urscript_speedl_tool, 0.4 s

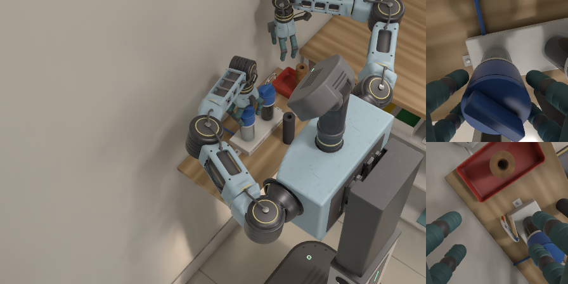R 107 1337 1308, 0 100 -1, 27 -1 -96, 65, tips 19 -41 131, 19 41 131, -19 41 131, -19 -40 131. L -30 1431 1109, 0 100 0, 79 0 61, 53, tips 19 35 130, 19 -34 131, -19 -34 131, -19 34 131. Base. Camera 2407, -8 82 57, 100 10 0

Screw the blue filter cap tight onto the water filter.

speedl(in_tool([0.000, 0.000, 0.000, 0.00, 0.00, 0.00]), a=5) # right
rq_move(106) # right
set_thumb([0.000, 0.000, 0.000]) # right
set_index([0.000, 0.000, 0.000]) # right
set_middle([0.000, 0.000, 0.000]) # right
set_ring([0.000, 0.000, 0.000]) # right
speedl(in_tool([0.000, -0.002, 0.001, 0.00, 0.01, 0.25]), a=5) # left
rq_move(157) # left
set_thumb([0.000, -0.016, 0.003]) # left
set_index([0.000, 0.006, 0.003]) # left
set_middle([0.000, 0.004, 0.000]) # left
set_ring([0.000, -0.018, 0.000]) # left
set_base([0.000, 0.000, 0.000])
